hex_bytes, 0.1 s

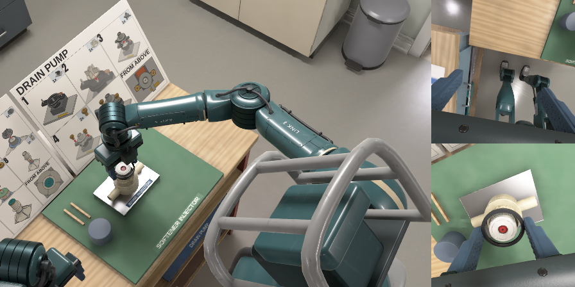R -180 1089 612, -1 100 0, 68 1 73, 58. L -239 886 223, 1 100 0, 59 0 81, 110. Base. Camera 1208, 4 84 53, 100 -5 0

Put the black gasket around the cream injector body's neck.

80380184980080080081B800800800800800800000800800800
